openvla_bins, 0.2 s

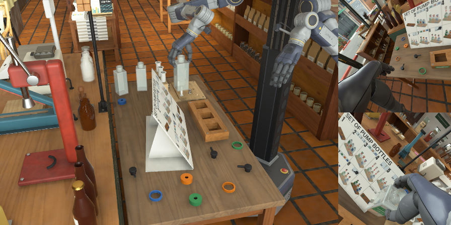R 57 -229 1490, 2 85 52, -94 19 -27, 53, tips 15 13 124, 24 82 126, 6 82 125, -10 43 56, -22 42 51. L 445 -139 1289, 2 85 52, 68 -39 62, 96, tips 15 12 123, 21 -106 124, 4 -106 125, -13 -107 122, -28 -104 102. Base. Camera 861, -2 -85 -52

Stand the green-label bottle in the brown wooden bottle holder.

158 156 104 129 132 131 102 128 128 128 128 128 128 128 128 128 128 128 128 128 128 128 128 128 128 128 128 128 255 128 128 128 128 128 128 128 128 128 128 128 128 128 128 128 128 128 128
